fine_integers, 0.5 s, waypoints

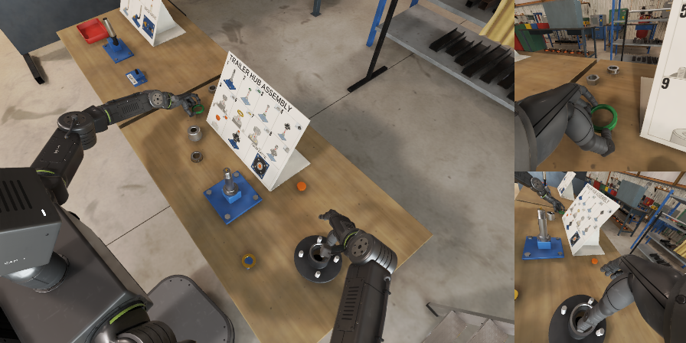R 523 -302 181, -20 28 -94, 82 58 0, 81, tips 13 -10 103, 18 89 104, 3 90 105, -11 90 102, -24 88 86. L 689 423 18, 30 -53 -79, -87 -49 0, 29, tips 13 -12 91, 13 -69 92, 5 -38 53, -8 -34 48, -18 -35 44. Base. Camera 218 -385 936, 38 38 -84, 67 -74 -3
52333,-30161,18093,-12942,-25087,-2320,8060,1254,-1036,10329,1773,8899,10427,333,8963,10528,-1053,8991,10217,-2365,8785,8576,68901,42254,1845,23303,-13577,7990,2869,1304,-1241,9123,1303,-6947,9181,529,-3792,5308,-818,-3440,4829,-1810,-3485,4350,0,0,0

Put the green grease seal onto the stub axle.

52279,-30177,18120,-12947,-25092,-2329,8060,1252,-1034,10329,1776,8898,10428,330,8961,10528,-1056,8989,10218,-2367,8783,8577,64819,34065,8071,21225,-15907,7295,1393,1299,-2244,8822,1479,-5633,8772,528,-3814,5265,-816,-3555,4717,-1813,-3499,4240,-3,0,0
